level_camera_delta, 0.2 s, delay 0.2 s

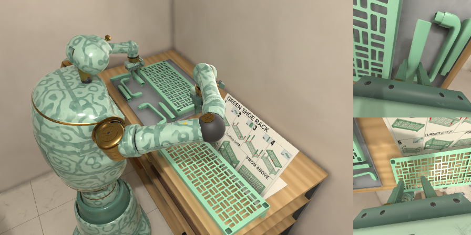R 102 785 865, -1 100 -1, 61 0 -79, 45. L -270 980 1447, 2 100 -1, -84 1 -55, 24. Base. Camera 1825, -1 68 73, 100 1 0

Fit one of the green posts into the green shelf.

R470466586500521499500 L548466437490482474476 B500500500
